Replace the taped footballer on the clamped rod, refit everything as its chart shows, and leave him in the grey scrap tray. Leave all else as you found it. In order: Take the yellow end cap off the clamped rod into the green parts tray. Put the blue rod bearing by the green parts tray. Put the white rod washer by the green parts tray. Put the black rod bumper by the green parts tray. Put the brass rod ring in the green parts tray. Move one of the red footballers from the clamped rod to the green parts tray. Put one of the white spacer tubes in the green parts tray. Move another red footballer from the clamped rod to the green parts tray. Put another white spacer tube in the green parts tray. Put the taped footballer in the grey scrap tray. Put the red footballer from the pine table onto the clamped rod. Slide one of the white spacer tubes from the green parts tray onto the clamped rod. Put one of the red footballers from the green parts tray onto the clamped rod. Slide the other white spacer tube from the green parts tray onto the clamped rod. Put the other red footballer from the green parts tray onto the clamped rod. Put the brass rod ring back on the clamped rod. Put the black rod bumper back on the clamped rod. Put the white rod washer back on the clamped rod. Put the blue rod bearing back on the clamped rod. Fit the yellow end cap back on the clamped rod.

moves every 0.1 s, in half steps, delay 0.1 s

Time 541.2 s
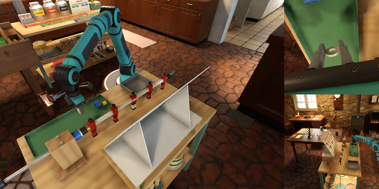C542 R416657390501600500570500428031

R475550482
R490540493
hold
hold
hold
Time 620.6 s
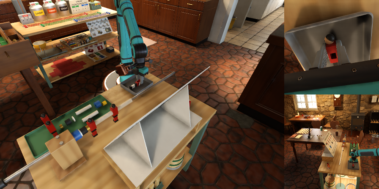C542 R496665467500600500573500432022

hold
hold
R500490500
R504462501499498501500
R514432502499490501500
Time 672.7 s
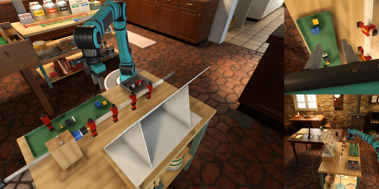C542 R446618396501600500570500429044

R362532445
R362534445
R365536445
R365538445
R365538445
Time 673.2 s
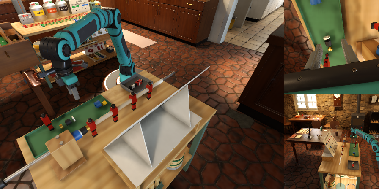C542 R418624385501600500570500429044

R367538446
R371536447
R384532454
R401526459
R424520470
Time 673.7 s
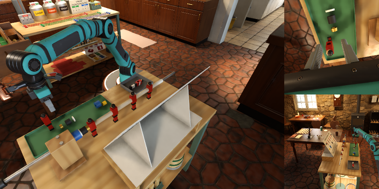C542 R392632374501600500570500429044

R447514478
R471506490
hold
hold
hold
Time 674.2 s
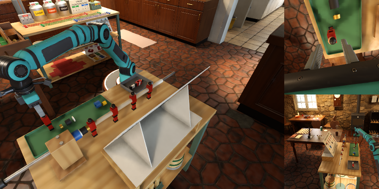C542 R383635371500600500570500429044

R501498501
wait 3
R504496501
hold
hold
R504496501
hold
hold
R503524503
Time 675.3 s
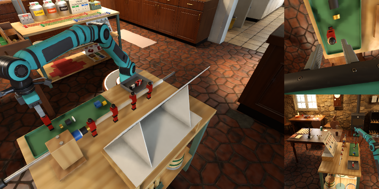C542 R384635370500600500570500429044

R503550503500502500500
R503574503
R504578501
R503568503
R503552503
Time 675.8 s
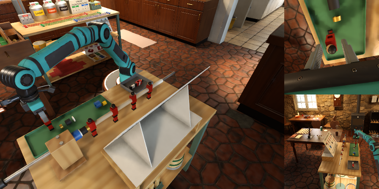C542 R384646370500600500569500428044

R501530501
R501514501
hold
hold
hold
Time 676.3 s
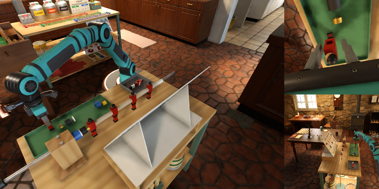C542 R384652370500600500569500428044

R501496501500500500468
hold
hold
hold
R503492503
R504464504
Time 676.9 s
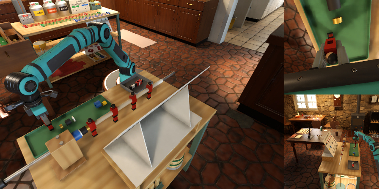C542 R384652370500600500569500428022

R512434508
R533420523
R561426541
R591450561
R613470573
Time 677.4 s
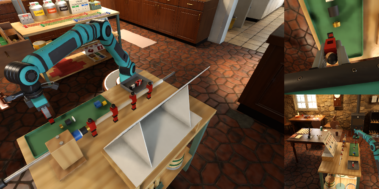C542 R389641374500600500569500428022

R626484582
R630490587
R631490588
R631490588
R630490587
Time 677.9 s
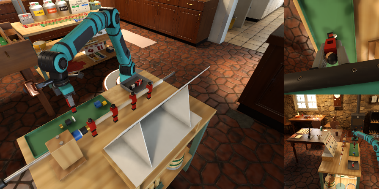C542 R414638390500600500569500428022

R631492588
R631492588
R631492588
R630490587
R630492587
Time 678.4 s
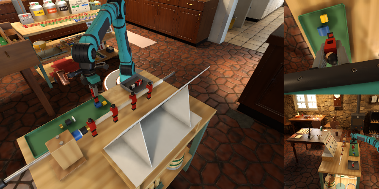C542 R440637407500600500569500428022

R630492587
R630492587
R630490587
R630490587
R630492587
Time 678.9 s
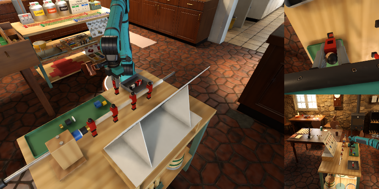C542 R466636423500600500569500428022

R630492587
R630492587
R630492587501498499500
R630490587
R630492587
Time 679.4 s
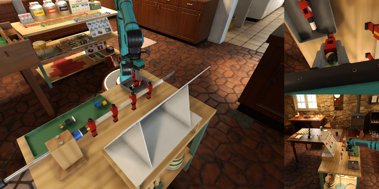C542 R492635440499600500569500428022

R630490587
R630492587
R630492587
R630492587
R630492587
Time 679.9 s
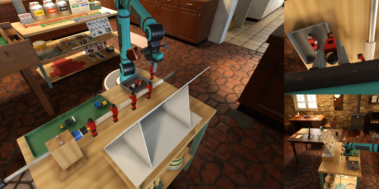C542 R518634457499600500570500428022

R630492584
R629500564
R627510537
R613524497
R594532467
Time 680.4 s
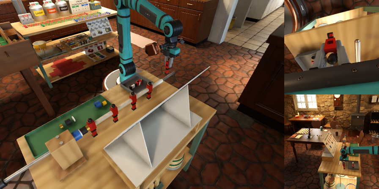C542 R544634470499600500570500428022

R566532453
R545526455499500499500
R525514471
hold
hold
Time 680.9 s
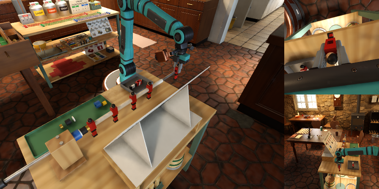C542 R556640462500600500570500428022

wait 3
R496498502
R494498500
hold
R496496502
hold
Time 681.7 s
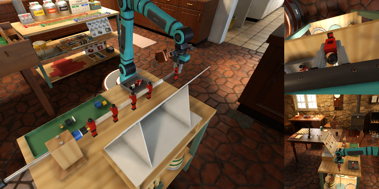C542 R555640462500600500570500428022

hold
R490496493
R480496484
R467496471
R455496460
R439496445
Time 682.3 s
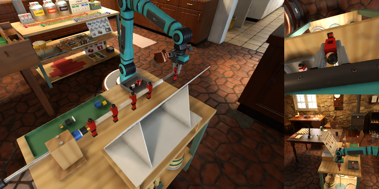C542 R553640459500600500570500428022

R426498430
R420498425
R421498426
R430496437
R442496448
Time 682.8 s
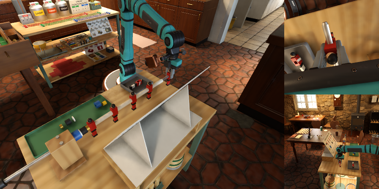C542 R540640446500600500570500429022

R455496460
R467496471
R480498484
hold
hold
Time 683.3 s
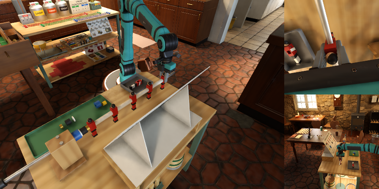C542 R531640438500600500570500428022

hold
R496498499500500500526
hold
hold
hold
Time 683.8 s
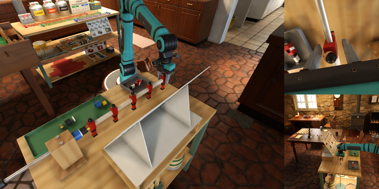C542 R530640437500600500570500429048

R497478503
R496446502
R483420495
R458412483
R425428468
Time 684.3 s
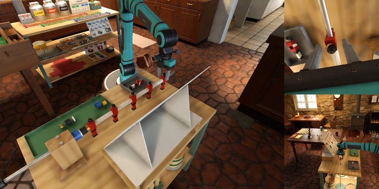C542 R529632437500600500570500429048

R397452452
R375470443
R364482438
R359484436
R359484436
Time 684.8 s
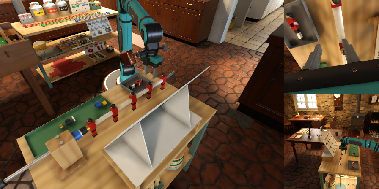C542 R508624427501600500570500429048

R359486436
R359486434
R359492434
R359496434
R361508435
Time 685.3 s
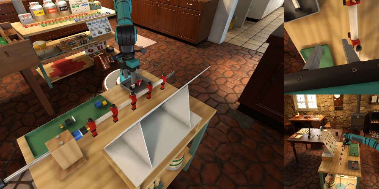C542 R480622414501600500570500429048

R361516435
R362528436
R364538438
R368546439
R369554440
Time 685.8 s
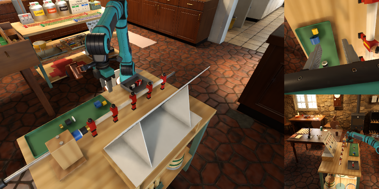C542 R453627401501600500570500429048

R372560440
R374564442
R375566440
R375566440
R377564442
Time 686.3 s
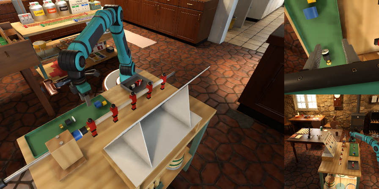C542 R428639389501600500570500429048

R378564443
R384560446
R395556451
R414546460
R433534470
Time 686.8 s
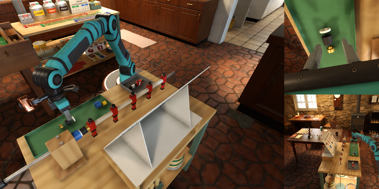C542 R404652378501600500570500429048

R456522480
hold
R491502497
hold
hold
hold
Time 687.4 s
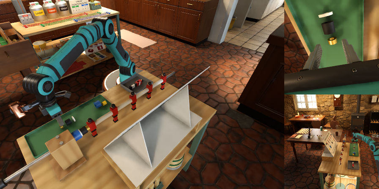C542 R396656374500600500570500429048

hold
R506496503
hold
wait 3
R503516500
R503532500
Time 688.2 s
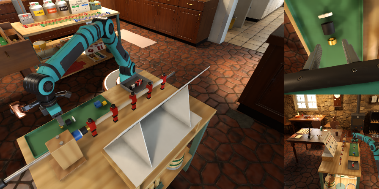C542 R397656374500600500570500429048

R503548500
R501550501
R500544503
R500534503
R501520501
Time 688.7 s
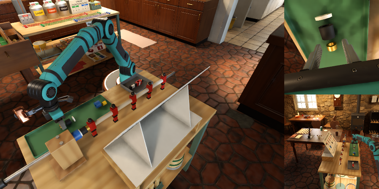C542 R397664374500600500570500429048

hold
hold
hold
hold
R501498501500502500465
hold
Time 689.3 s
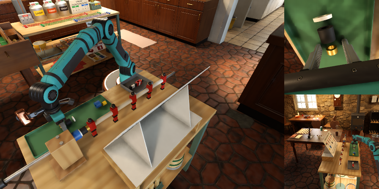C542 R397667374500600500570500429048

hold
hold
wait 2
R501478501
R501444501
R506406505
